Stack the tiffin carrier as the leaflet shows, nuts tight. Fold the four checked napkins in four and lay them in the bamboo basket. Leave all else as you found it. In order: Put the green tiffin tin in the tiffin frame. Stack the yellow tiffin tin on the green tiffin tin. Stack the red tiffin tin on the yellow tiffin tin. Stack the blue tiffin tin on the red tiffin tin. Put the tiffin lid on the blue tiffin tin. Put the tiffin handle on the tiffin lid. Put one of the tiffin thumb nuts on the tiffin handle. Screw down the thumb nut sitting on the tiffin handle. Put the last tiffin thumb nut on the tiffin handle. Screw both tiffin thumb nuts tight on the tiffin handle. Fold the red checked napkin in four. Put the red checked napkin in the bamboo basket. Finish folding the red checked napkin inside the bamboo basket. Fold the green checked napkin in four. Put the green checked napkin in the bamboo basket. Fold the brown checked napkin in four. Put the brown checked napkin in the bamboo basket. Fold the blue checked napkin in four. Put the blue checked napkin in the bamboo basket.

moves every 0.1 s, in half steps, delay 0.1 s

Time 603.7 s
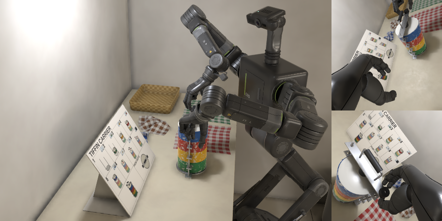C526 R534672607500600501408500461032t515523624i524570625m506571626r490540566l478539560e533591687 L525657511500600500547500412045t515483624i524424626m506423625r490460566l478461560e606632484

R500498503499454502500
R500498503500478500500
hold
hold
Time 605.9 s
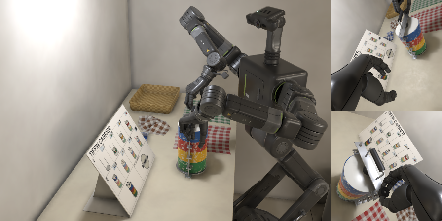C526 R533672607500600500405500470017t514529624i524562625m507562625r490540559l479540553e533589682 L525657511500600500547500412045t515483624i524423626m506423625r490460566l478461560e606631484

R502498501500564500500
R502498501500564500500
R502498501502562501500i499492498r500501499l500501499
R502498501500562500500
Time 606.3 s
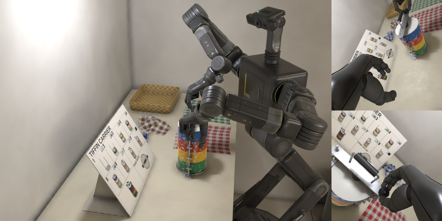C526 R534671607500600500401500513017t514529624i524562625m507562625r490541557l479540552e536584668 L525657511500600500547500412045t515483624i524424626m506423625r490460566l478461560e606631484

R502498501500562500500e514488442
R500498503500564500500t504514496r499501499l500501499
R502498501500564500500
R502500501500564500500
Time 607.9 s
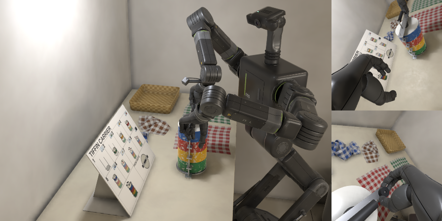C526 R534671607500600500470500595017t515529624i524562626m507562625r490542556l478542551e539585648 L525657511500600500547500412045t515483624i524424626m506423625r490460566l478461560e606631484

Rt502507499i499496499m499496499
Rt499500500i500499500m500499500
Rt500499500i500501500m500501500
Rt500498500i500502500m501502500
Rt501498500i500502500m500502500
Rt500497500i500503500m500503500
Rt500496500i500506500m500507500r500500503l500499503
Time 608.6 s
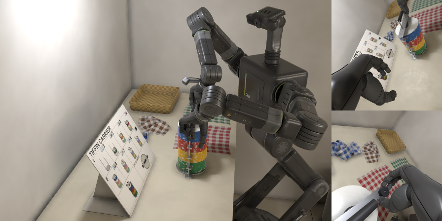C526 R534671607500600500470500595024t515526624i524566626m507565626r490542556l478542551e539584648 L525657511500600500547500412045t515483624i524424626m506423625r490460566l478461560e606631484

Rm500508499r500499503
Rm500504500r500498507l501498506
Ri499501500l501499503
R500500503500490500500
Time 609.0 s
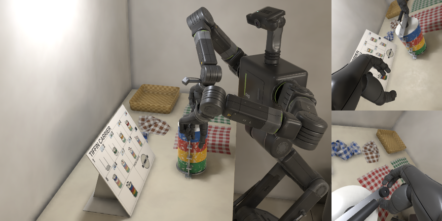C526 R534671607500600500470500595032t515524624i524571626m507571625r490540562l478540556e539584648 L525657511500600500547500412045t515483624i524424626m506423625r490460566l478461560e606631484

R500498503500474500500r500500502l500500502
R502498504500450500500r500500502
R502498504500426500500
R502498504500412500500r500500502l501500502e504488537
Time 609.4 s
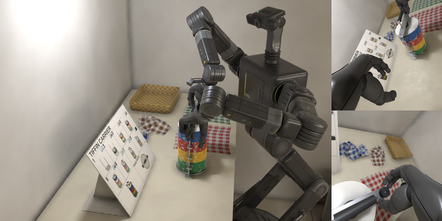C526 R533672607500600500443500582032t515523624i523571626m507571626r490540565l478540558e539584652 L525657510500600500547500412045t515483624i524424626m506423625r490460566l478461560e606631484

R502498504500406500500
R502498504500406500500
R502498501500406500500
R502498501500404500500e483510581
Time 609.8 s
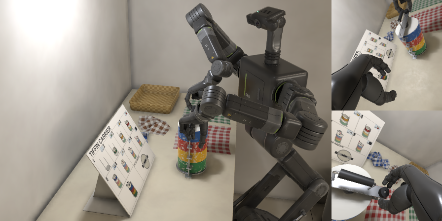C526 R534671607500600501403500524032t515523624i523571626m507571626r490540566l479539559e537583663 L525657511500600500547500412045t515483624i524424626m506423625r490460566l478461560e606631484

R500498503500404500500
R502498504498406499500
R500498503498404499500e480542610
R500498503499414502500
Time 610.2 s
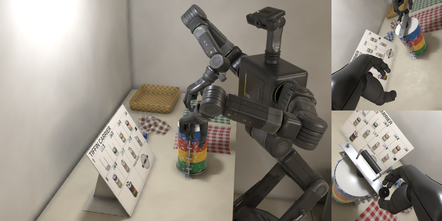C526 R534671607501600500405501468032t515523624i523571626m507571626r490540566l479539559e533589682 L525657511500600500547500412045t515483624i524424626m506423625r490460566l478461560e606631484

R500498503499432502500
R502498501499456502500
R502498501500480500500
R502500501500494500500
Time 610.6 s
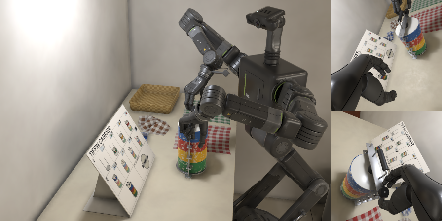C526 R533671607499600500421500438032t515523624i523571626m507571626r490540566l479539559e532595693 L525657511500600500547500412045t515483624i524424626m506423625r490460566l478461560e606631484

hold
hold
Rt500503500i500495500m500497500
Rt500505500i500493500m500494500
R502498504i500493500
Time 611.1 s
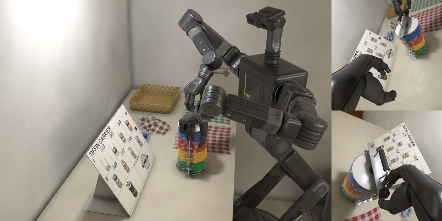C526 R534672606500600500422500438029t515524624i523569626m507569626r490540566l479539559e532595693 L525657511500600500547500412045t515483624i524424626m506423625r490460566l478461560e606631484

Rt500504500i500493499m500494500
Rt500504500i500493500m500494500
R500498503t500501500i500498500m500494500
Rt500503499i500497499m499498499
